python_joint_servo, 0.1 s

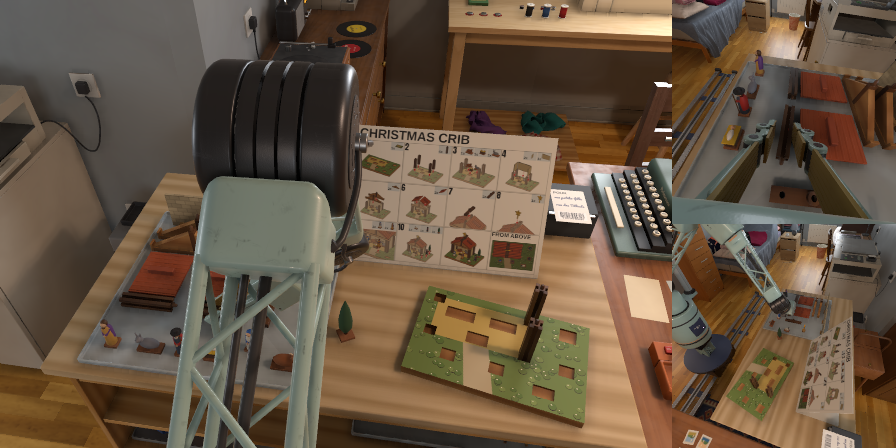R joints -2 48 100 63 53 42, 828 267 36, 0 71 -70, 100 0 0, 33. Torso joints 17. Base. Camera 184 -90 888, 73 13 -67, 16 -99 -2
arm.servo_j([-0.033, 0.835, 1.745, 1.103, 0.920, 0.735])
arm.gripper.move(0.033)
torso.move(0.017)
base.move(0.000, 0.000, 0.000)

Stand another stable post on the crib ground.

arm.gripper.move(0.002)
